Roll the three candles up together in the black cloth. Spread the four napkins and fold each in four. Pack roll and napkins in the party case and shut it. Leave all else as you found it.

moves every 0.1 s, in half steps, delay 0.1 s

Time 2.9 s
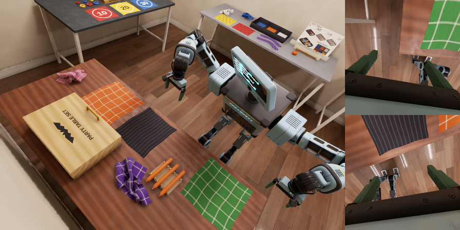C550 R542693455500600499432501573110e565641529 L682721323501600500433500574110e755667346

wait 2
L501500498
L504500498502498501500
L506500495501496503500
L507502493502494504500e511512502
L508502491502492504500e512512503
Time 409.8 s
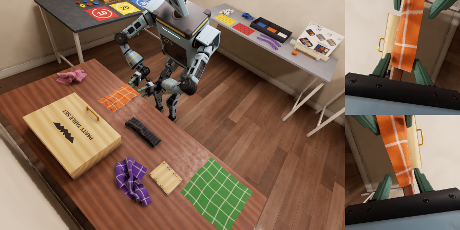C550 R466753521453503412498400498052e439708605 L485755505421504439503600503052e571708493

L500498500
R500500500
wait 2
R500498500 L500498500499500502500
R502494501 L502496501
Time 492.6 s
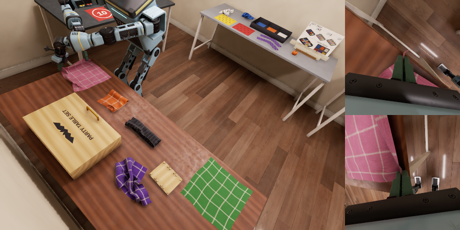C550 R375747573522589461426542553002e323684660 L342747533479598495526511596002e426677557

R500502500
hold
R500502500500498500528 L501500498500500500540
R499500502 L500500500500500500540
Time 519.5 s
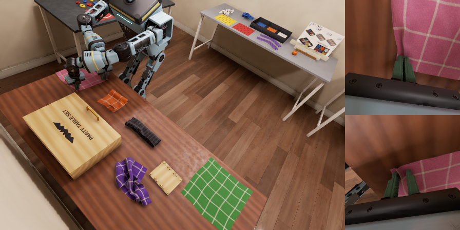C550 R420749529491599510426500433018e381678585 L382750495491599510573500568002e457677516

R495506497502500501497
R495506497
R497506498500500500497
hold
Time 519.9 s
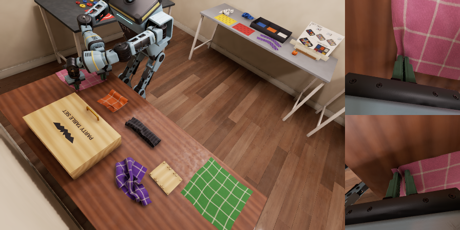C550 R419749528491599511426500432012e381678585 L382750495491599510573500568002e457677516

R497506501499500502497
hold
R497506501500500500497
hold
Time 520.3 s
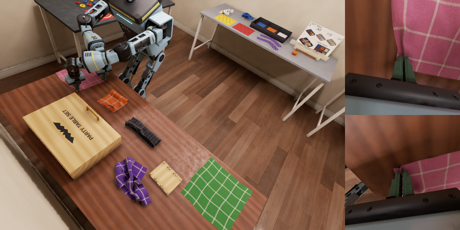C550 R419749528490599510426500432004e381678585 L382750495491599510573500568002e457677516

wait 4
R500506500
R500504500 L501500498
R502502501502500501500 L502498497
R504498501 L504494498
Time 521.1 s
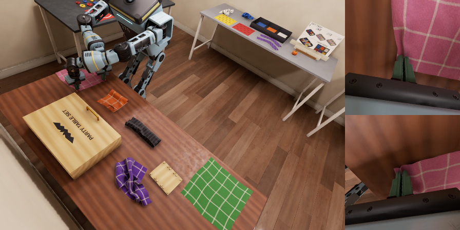C550 R419749528491599510426500432002e381678585 L382750495491599510573500568002e457677516

R507494500 L506492499
R507490500 L506492499
R507490500 L506494499502500501500
R506492499 L504496498
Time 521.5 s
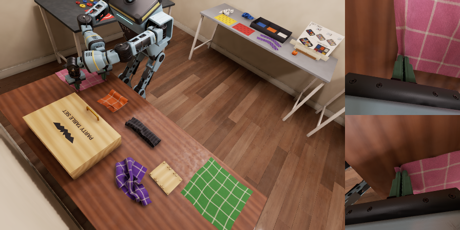C550 R420747528490599511426500432002e381677584 L383749494491599510573500568002e459675514

L504496498
R503498499
R502498501
hold
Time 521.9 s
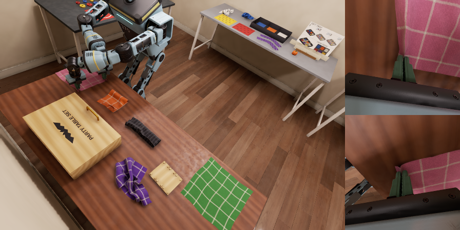C550 R421746528490599511426500432002e382677584 L384748494490599510573500568002e460675513

hold
hold
B496502500
B486509500
B472517499
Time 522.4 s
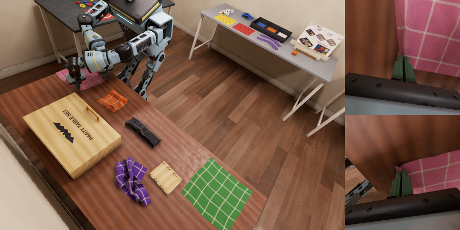C550 R422746528491599511426500432002e382677584 L384748494491599510573500568002e460675514

B462522499
B460523499
B466520499
B480512499
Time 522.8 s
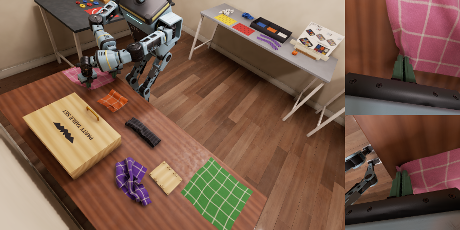C550 R440746535490599510426500433002e398677590 L402748501490599510573500568002e476675519

hold
hold
hold
hold
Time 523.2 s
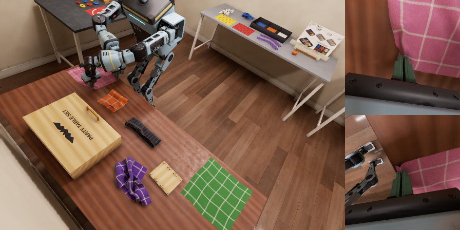C550 R442746536491599511426500433002e403677592 L404748502491599510574500568002e481675521

hold
hold
hold
hold
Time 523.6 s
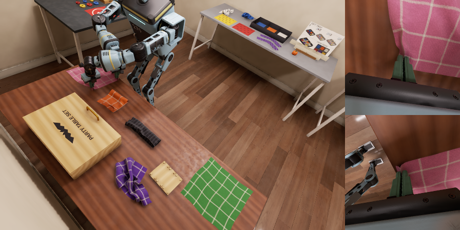C550 R442746536490599511426500433002e403677592 L405748502490599510573500568002e481675521

hold
hold
hold
R499496502498500499500 L499496502
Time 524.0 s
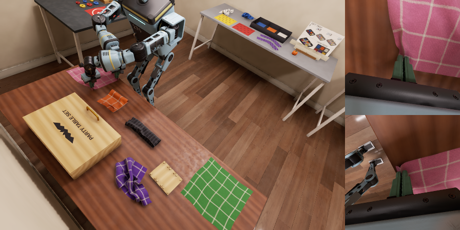C550 R442746536490599511426500433002e403677592 L405748502490599510573500568002e481675521

R498492503 L498490503498500499500
R494486505498498496500 L497484505495498497500
R492480509495498494500 L496478507495498494500
R488474514493498493500 L492472509493498493500
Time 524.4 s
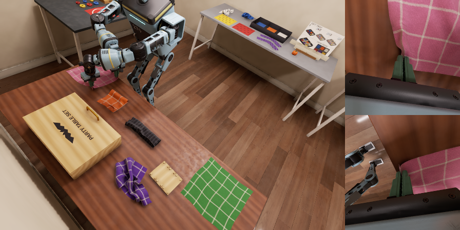C550 R441744537492599509427500432002e401676593 L404746503492599508573501568002e481674521

R489470517493498493500 L489470512493498493500
R486470517491498492500 L488468514491500492500
R484470516492498490500 L487470513491500492500
R482474516492498490500 L484472516492498490500
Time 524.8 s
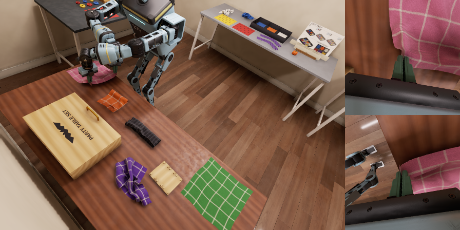C550 R438737540498600502428500431002e392673598 L402739505498600502573500569002e477670523

R480474518491498492500 L483474515491498492500
R480476518493500493500 L482474516491498492500
R480476518494500491500 L482476516491498492500
R482478516493498493500 L483478515493500493500
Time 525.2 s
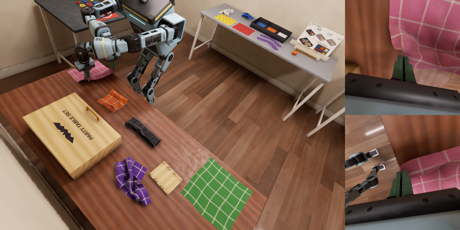C550 R434732544504600496428500430002e382672604 L398733509504600496571500570002e470667529

R484482513495498494500 L485482512495500494500
R490486508496500495500 L490488508495498497500
R494492505 L494492505497500498500
R498498503498500499500 L499496502498500499500
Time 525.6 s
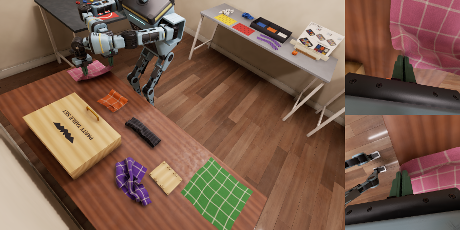C550 R431728546509599492429500430002e376671610 L395730511508599492571500571002e465666537

hold
R500500500
hold
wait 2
R501500498e501492498
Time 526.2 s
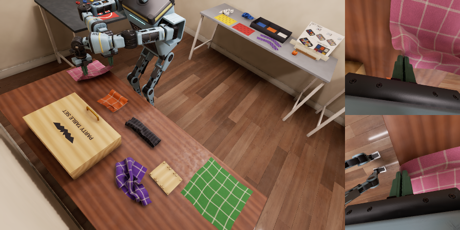C550 R431728547509599491429500430002e376671611 L395729511508599491571500570002e464665537

R504500498 L503500499 B501499500
R506500499 L504500498 B501497500
R507502497 L508500496 B501495500
R509500497 L509500497 B502494500
